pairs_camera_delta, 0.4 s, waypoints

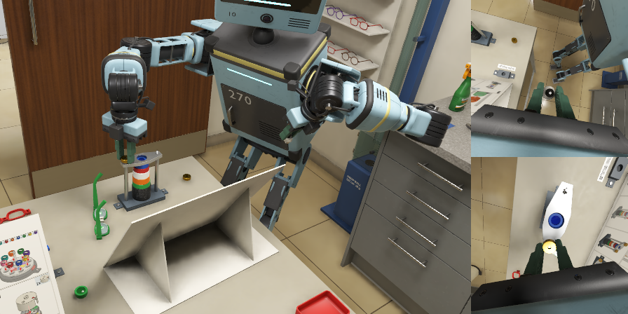R -300 -1 1270, -10 83 55, 89 32 -32, 24. L 151 -66 1326, -39 44 81, 81 -24 53, 23. Base. Camera 888, 12 -83 -54

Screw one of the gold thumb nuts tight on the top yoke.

R: position x=+0 y=-1 z=+1 rotation rx=-5.1 ry=+43.4 rz=+29.3 grip=-12 | L: position x=+0 y=+0 z=+0 grip=-9 | base forward=+0 left=+0 turn_left=+0.0
